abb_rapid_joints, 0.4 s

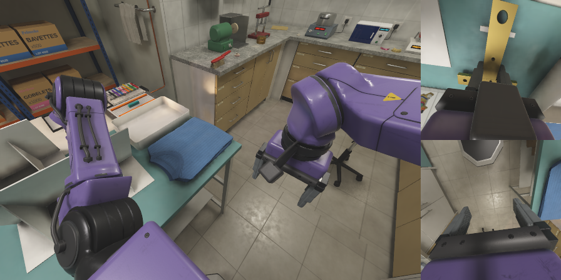R joints 151 6 64 99 124 89 -137, 354 54 279, 0 0 -100, 0 100 0, 94. L joints 135 52 -70 69 53 -65 8, 164 781 24, 0 0 -100, 100 -4 0, 34. Torso joints 737. Base. Head 39 45. Camera 113 52 605, 55 45 -71, 63 -78 0
T_ROB_R: MoveAbsJ [150.8,5.9,64.5,98.6,124.0,89.4,-137.2], vmax, fine, tool0;
T_ROB_R: g_MoveTo 94.0;
T_ROB_L: MoveAbsJ [134.7,52.4,-69.7,69.4,52.6,-64.8,7.5], vmax, fine, tool0;
T_ROB_L: g_MoveTo 33.6;
Set_torso [736.6];
Set_base [0.0,0.0,0.0];
Set_head [39.1,44.9];

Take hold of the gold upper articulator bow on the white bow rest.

T_ROB_R: MoveAbsJ [150.7,6.0,64.4,98.8,123.9,89.2,-137.1], vmax, fine, tool0;
T_ROB_L: MoveAbsJ [140.0,45.6,-77.0,71.1,54.8,-73.1,10.8], vmax, fine, tool0;
T_ROB_L: g_MoveTo 25.5;
Set_torso [737.4];
